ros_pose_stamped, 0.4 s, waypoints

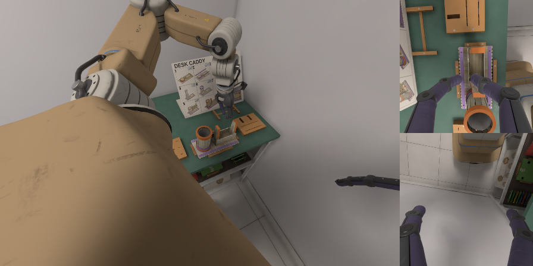R 399 -93 267, 0 0 -100, 0 100 0, 126, tips 0 -74 146, 0 74 147. L 380 381 164, 21 2 -98, -13 -99 -5, 12, tips 0 15 146, 0 -14 147. Base. Head 59 52. Camera 58 66 586, 31 53 -79, 86 -51 0
right_pose: {position: {x: 0.3985, y: -0.0934, z: 0.2671}, orientation: {x: 0.000, y: -1.000, z: 0.001, w: 0.001}}
right_gripper: {position: 0.1261}
right_thumb: {thumb_x: 0.0000, thumb_y: -0.0744, thumb_z: 0.1461}
right_index: {index_x: 0.0000, index_y: 0.0737, index_z: 0.1467}
left_pose: {position: {x: 0.3805, y: 0.3807, z: 0.1642}, orientation: {x: -0.992, y: 0.067, z: -0.103, w: 0.016}}
left_gripper: {position: 0.0125}
left_thumb: {thumb_x: 0.0000, thumb_y: 0.0147, thumb_z: 0.1460}
left_index: {index_x: 0.0000, index_y: -0.0143, index_z: 0.1470}
base: {forward: 0.0000, left: 0.0000, turn_left: 0.000}
head: {pan: 1.030, tilt: 0.907}

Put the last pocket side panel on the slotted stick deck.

right_pose: {position: {x: 0.3986, y: -0.0933, z: 0.2671}, orientation: {x: 0.000, y: -1.000, z: 0.002, w: 0.001}}
right_index: {index_x: 0.0000, index_y: 0.0736, index_z: 0.1468}
left_pose: {position: {x: 0.3805, y: 0.3810, z: 0.1694}, orientation: {x: -0.993, y: 0.067, z: -0.101, w: 0.017}}
left_gripper: {position: 0.0120}
left_thumb: {thumb_x: 0.0000, thumb_y: 0.0145, thumb_z: 0.1461}
left_index: {index_x: 0.0000, index_y: -0.0142, index_z: 0.1471}
base: {forward: 0.0000, left: 0.0001, turn_left: 0.000}
